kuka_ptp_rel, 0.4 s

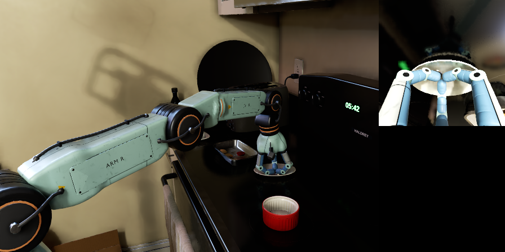R joints 17 72 22 -1 72 -94, 707 -227 921, 13 -8 -99, 21 98 -5, 6, tips 0 -12 133, 9 5 132, -10 6 132. Torso joints 302. Camera -240 -519 1435, 79 51 -33, 52 -85 -8

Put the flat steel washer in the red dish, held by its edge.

PTP_REL {A1 0.00, A2 0.25, A3 -0.51, A4 0.00, A5 0.26, A6 0.00}
GRIP(0.0)
SET_thumb({thumb_x 0.0, thumb_y 4.3, thumb_z -0.4})
SET_index({index_x -3.7, index_y -2.6, index_z -2.5})
SET_middle({middle_x 3.2, middle_y -2.2, middle_z -1.0})
